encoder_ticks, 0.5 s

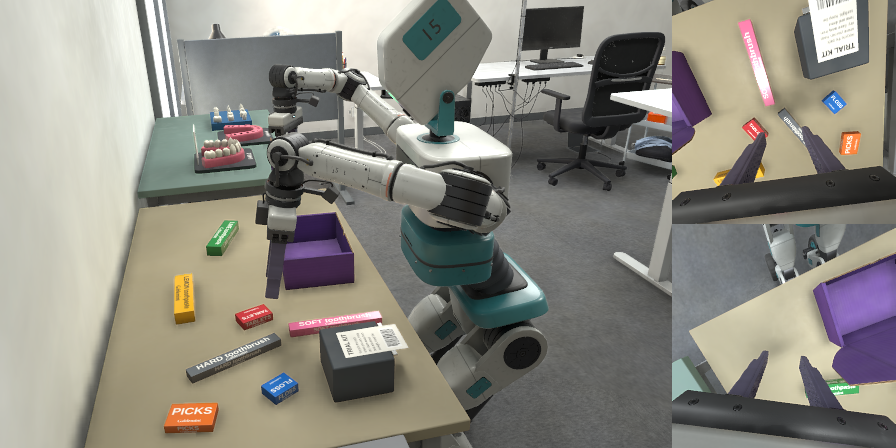R joints 134 53 -110 100 -61 101 -105, 416 -277 971, 0 0 -100, 49 87 0, 57. L joints 134 55 -118 95 110 -88 32, 494 321 946, 18 -2 -98, 6 100 -1, 66. Torso joints 199. Base. Camera 500 1265 1482, -13 -90 -41, -99 15 -3
3576,2647,798,3191,1350,3199,855,57,3575,2671,706,3126,3297,1044,2413,66,199,0,0,2048

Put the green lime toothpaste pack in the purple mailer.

3540,2722,743,3178,1267,3165,995,57,3470,2725,701,2972,3214,1182,2192,66,199,0,0,2048
